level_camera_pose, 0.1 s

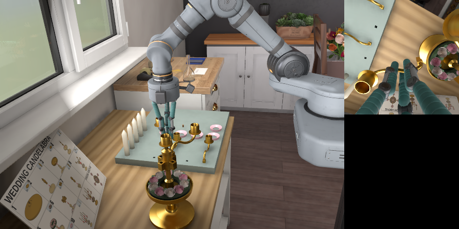R -51 530 953, 0 100 -2, 79 -1 -62, 13. Camera 746, -3 43 90, 100 7 0
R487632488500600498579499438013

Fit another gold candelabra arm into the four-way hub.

R482623478500600500588500453007
